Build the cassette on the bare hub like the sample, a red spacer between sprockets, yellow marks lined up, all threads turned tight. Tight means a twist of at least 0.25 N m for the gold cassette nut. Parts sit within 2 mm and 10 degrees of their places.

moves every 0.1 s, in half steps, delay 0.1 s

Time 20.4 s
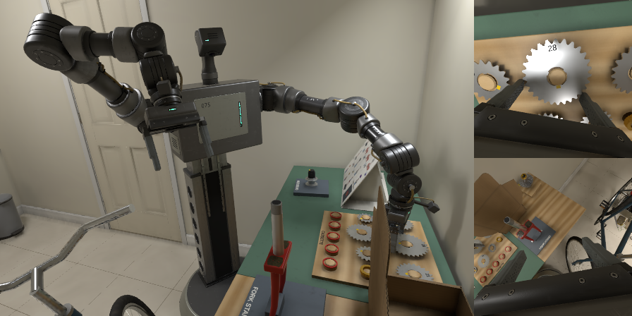C519 R471551393524587456412500452110e395482429 L622652442500600500434500425109e603555495

L508500508500538500500e506484498
L508500506500538500500e502486501
L508500506501538498500e501498504
L510500506499536498500
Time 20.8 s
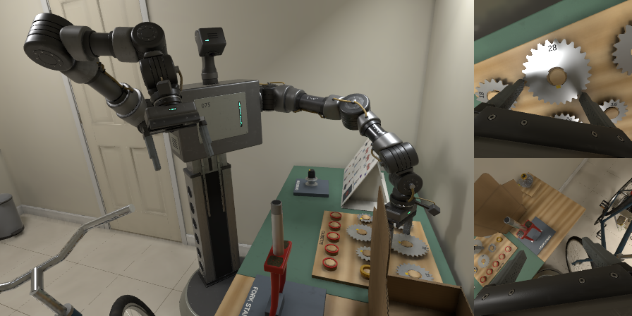C519 R471551393524587456412500452110e395482429 L624652444500600500416500445109e604552495

L510500506500534500500
L509500504500532500500e502504499
L507498504502530499500e498506499
L507500504502528499500
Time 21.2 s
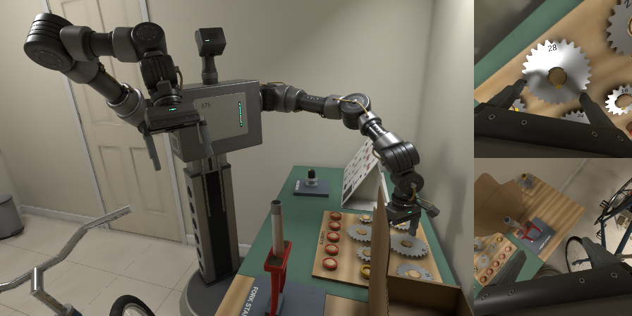C519 R471551393524587456412500452110e395482429 L626652444500600500405500470109e605553496

L507500502500526500500
L507500502500524500500
L507500502500522500500
L505498503500516500500e502506501
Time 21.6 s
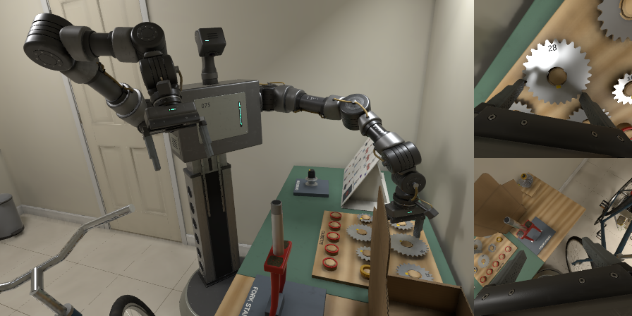C519 R471551393524587456412500452110e395482429 L627652445500600500401500486109e605553496

hold
hold
L501500502
hold
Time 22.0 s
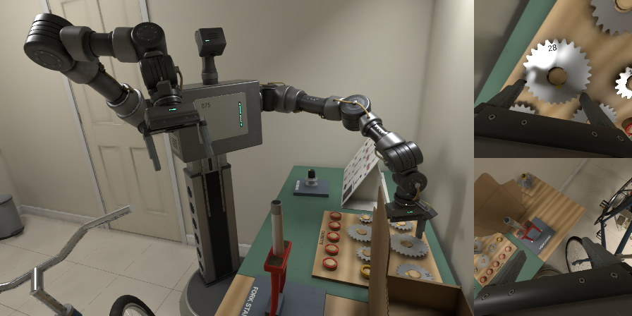C519 R471551393524587456412500452110e395482429 L627652445500600500400500494109e605554496

L501500502502500499510
hold
hold
L500498506
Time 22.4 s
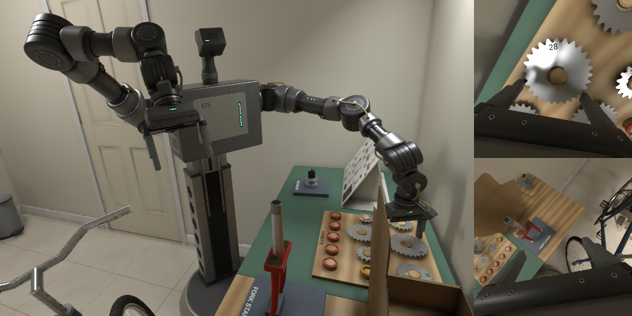C519 R471551393524587456412500452110e395482429 L628652445500600500400500494110e604554495

L499494513499500498500
L499476511
L497454505
L498424499498496499500
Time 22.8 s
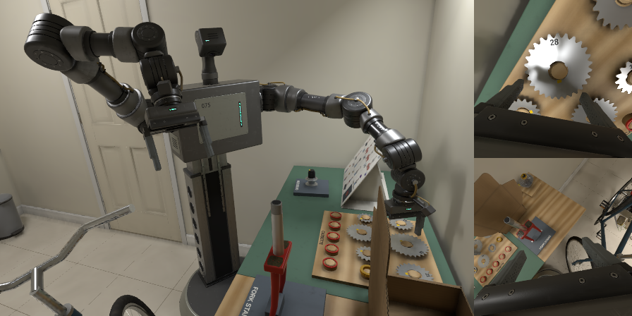C519 R471551393524587456412500452110e395482429 L628649447501600500400501494110e607552498

L493400498494494500500
L486386495491492498500
L480384495489490497500
L469386492487488497500
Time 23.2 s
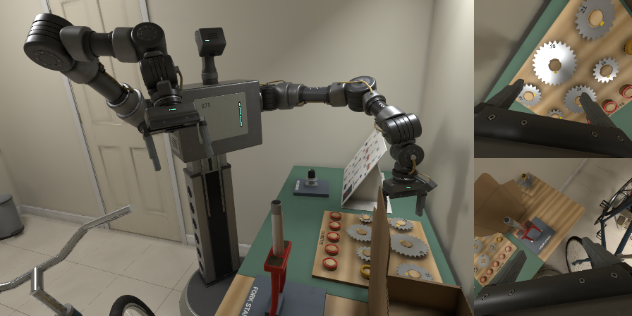C519 R471551393524587456412500452110e395482429 L626629446502600495401502489110e612539504

L456390491485486498500
L443398488485484498500
L432408485485484498500e502448522
L419418482483484498500e493442514
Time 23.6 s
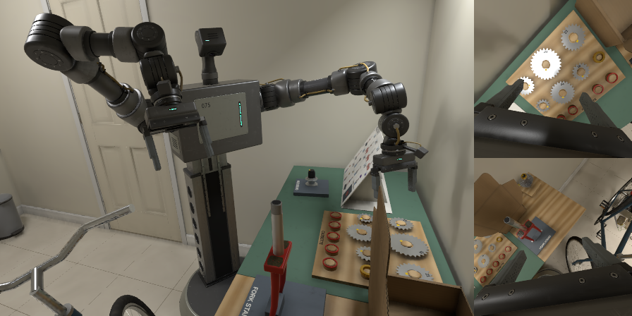C519 R471551393524587456412500452110e395482429 L614605443506598483403502477110e616523514

L409428483481484499500e486442504
L398440482481484499500e481454493
L392450481482486501500e476466480
L389464480484486500500e468474467
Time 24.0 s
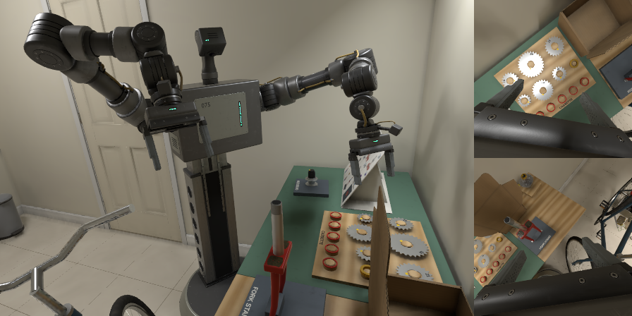C519 R471551393524587456412500452110e395482429 L594592440510595471406500466110e613514513

L389472480485488500500
L385480479488490501500e447466448
L389486480488490501500e438458446
L409494485490492501500e444468453
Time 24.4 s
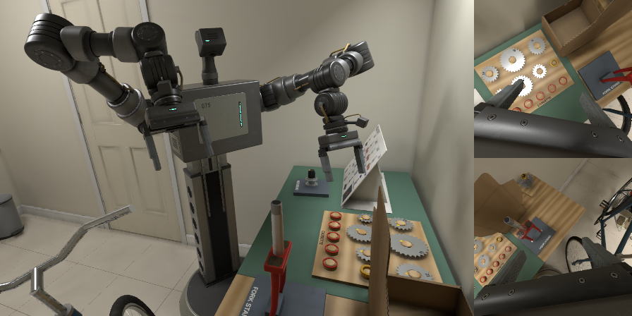C519 R471551393524587456412500452110e395482430 L574588436513592464408497460110e606509506

L431496491
L466500497498498501500
L489500499
hold
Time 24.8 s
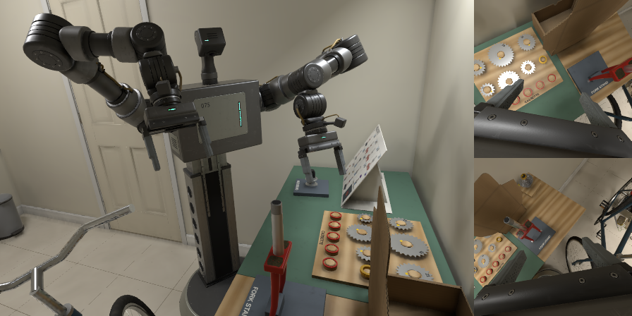C519 R471551393524587456412500452110e395482429 L562587434514591461410495457110e596504498

hold
hold
B500500504
B500500514
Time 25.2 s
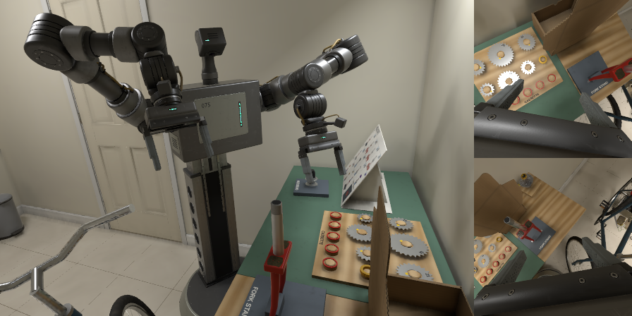C519 R471551393524587456412500452110e395482429 L562587434514591461410495457110e596504498

B500500529
L505502503 B500500544
R507498502 B500500557
L505500505 B500500565
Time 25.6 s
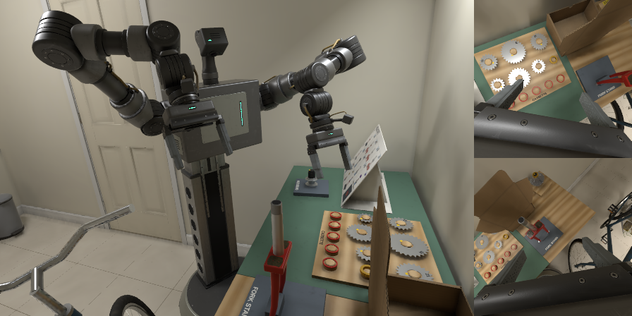C519 R490551394529587459419500442110e410482421 L575587446519591463416495446110e601505514

B500500571
R501500502 B500500572
B500500569
B500500564
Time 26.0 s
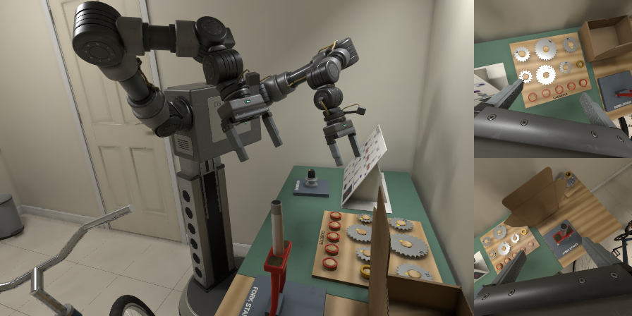C519 R518551401536587466431500427110e431482413 L592587468525591467427495432110e605504536

B500500555
B500500543
L498500499 B500500530
R495500497 L497500497 B500500515
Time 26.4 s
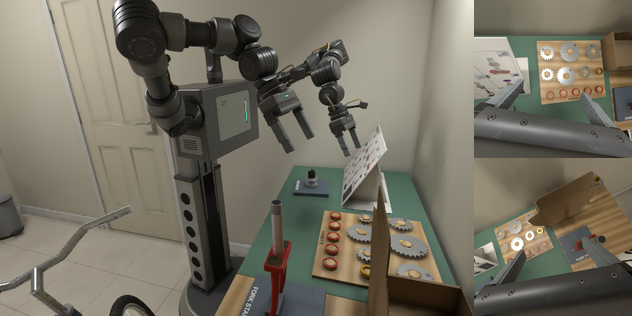C519 R540551411541587471443499418110e454482408 L602587488530591471439495421110e604505559

R493500496 L497500495500500500500
hold
hold
hold
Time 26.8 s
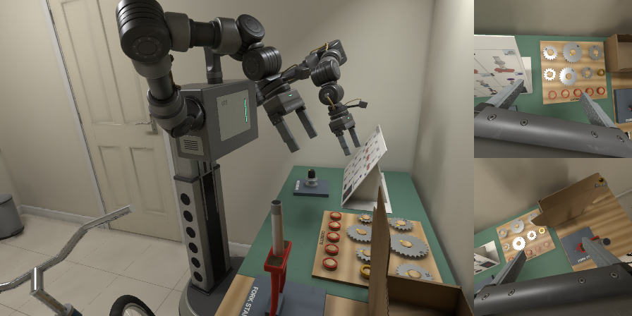C519 R541551411541587472445500417110e457482408 L602587490530591471440495420110e604505562

hold
R520512505500500500460 L506508492498500501460
R540528510501500498460 L509516481498498499460
R566550514503498497460 L517526469498496499460
